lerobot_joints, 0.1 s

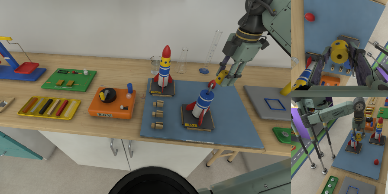R joints 76 109 -74 92 -70 104 95, 674 -225 209, 0 1 -100, -96 -28 -1, 46. Torso joints 569. Base. Camera 234 11 538, 67 10 -74, 14 -99 0
{"j1.pos": 76.3, "j2.pos": 108.8, "j3.pos": -73.9, "j4.pos": 92.0, "j5.pos": -69.6, "j6.pos": 104.1, "j7.pos": 94.9, "grip.pos": 38, "t1.pos": 569.1, "forward.pos": 0.0, "left.pos": 0.0, "turn_left.pos": 0.0}

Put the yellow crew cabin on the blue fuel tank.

{"j1.pos": 77.7, "j2.pos": 112.6, "j3.pos": -69.0, "j4.pos": 93.9, "j5.pos": -64.3, "j6.pos": 107.7, "j7.pos": 96.5, "grip.pos": 32, "t1.pos": 569.2, "forward.pos": 0.0, "left.pos": 0.0, "turn_left.pos": 0.0}
